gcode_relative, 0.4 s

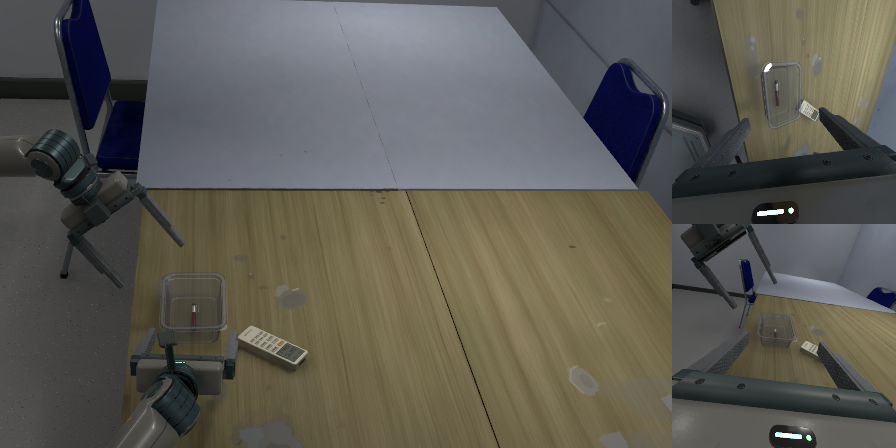R 516 201 123, 12 95 -29, 99 -12 2, 128. L 434 393 151, 60 -10 -79, 80 11 59, 128. Camera 532 -1003 1141, 15 83 -54, 99 -12 8

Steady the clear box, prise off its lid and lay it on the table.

T1 G91 G1 X-7.7 Y36.0 Z-59.2 A0.5 B-1.1 C-0.4 S128.0
T2 G91 G1 X-5.7 Y-24.6 Z-29.8 A5.5 B0.9 C-1.4 S128.0
